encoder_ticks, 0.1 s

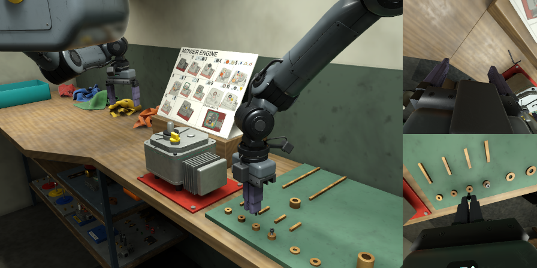R joints 60 77 -121 125 -37 -36 -22, 187 -351 82, 0 0 -100, -59 -81 0, 9. L joints 41 -7 26 57 -81 -112 64, 590 229 193, 0 0 -100, 0 -100 0, 94. Torso joints 658. Base. Camera -512 -499 521, 88 34 -34, 34 -94 -4
2732,2922,672,3465,1621,1644,1797,9,2517,1972,2341,2697,1130,777,2775,94,658,0,0,2048

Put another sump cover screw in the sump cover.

2779,2937,714,3545,1493,1638,1904,6,2518,1974,2340,2696,1131,778,2774,94,658,0,0,2048
